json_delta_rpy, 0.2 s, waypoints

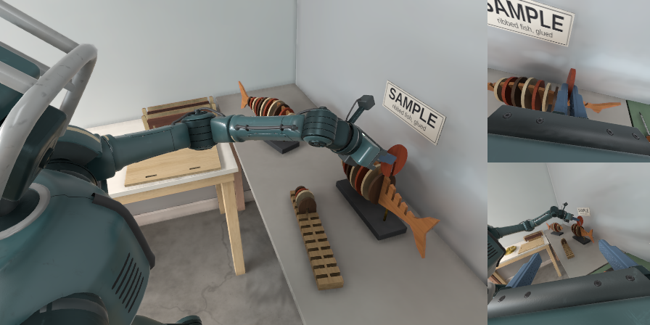R 333 -407 315, 53 84 -8, 84 -54 -2, 110. L 706 55 227, 82 -13 -56, -15 -99 0, 6. Base. Camera 204 -372 681, 27 75 -60, 91 -40 -8

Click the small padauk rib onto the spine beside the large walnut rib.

{"right": {"position": {"x": -0.2, "y": 0.2, "z": 0.2}}, "left": {"position": {"x": 4.9, "y": -0.9, "z": -15.3}, "rotation": {"roll": 0.1, "pitch": -0.5, "yaw": 0.0}, "grip": 0.00}, "base": {"forward": -0.1, "left": -0.6, "turn_left": 0.0}}
